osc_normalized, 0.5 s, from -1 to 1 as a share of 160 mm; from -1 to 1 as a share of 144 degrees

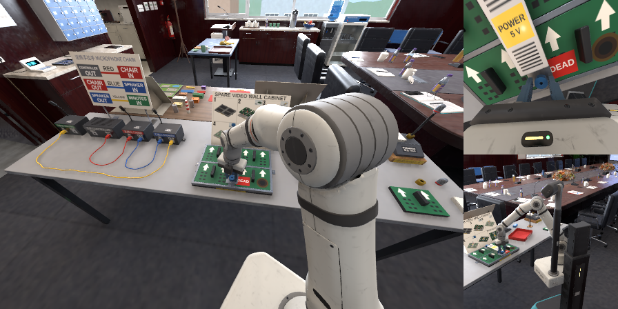R 335 429 855, -1 0 -100, 16 -99 0, 32. Base. Camera -9 196 1428, 58 39 -71, 56 -83 0

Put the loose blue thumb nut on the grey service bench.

[-0.002, -0.001, -0.002, 0.000, 0.000, -0.056, 1.00, 0.000, 0.000, 0.000]
